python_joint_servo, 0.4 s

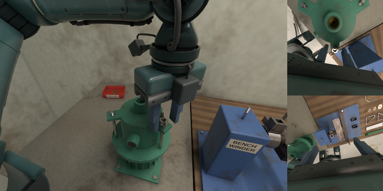R joints 152 29 -123 76 -41 107 -142, 422 -201 381, 0 0 -100, 0 -100 0, 110. L joints 128 28 -91 116 -53 90 -42, 302 58 226, 1 0 -100, 76 -65 0, 42. Torso joints 292. Base. Head 21 34. Camera 112 32 418, 77 30 -57, 36 -93 0
right.servo_j([2.648, 0.507, -2.144, 1.318, -0.719, 1.866, -2.477])
right.gripper.move(0.110)
left.servo_j([2.227, 0.491, -1.587, 2.029, -0.929, 1.579, -0.740])
left.gripper.move(0.042)
torso.move(0.292)
base.move(0.000, 0.000, 0.000)
head.move(0.369, 0.601)

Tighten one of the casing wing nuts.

right.servo_j([2.648, 0.510, -2.144, 1.320, -0.720, 1.866, -2.477])
left.servo_j([2.190, 0.474, -1.604, 1.915, -0.976, 1.620, -0.829])
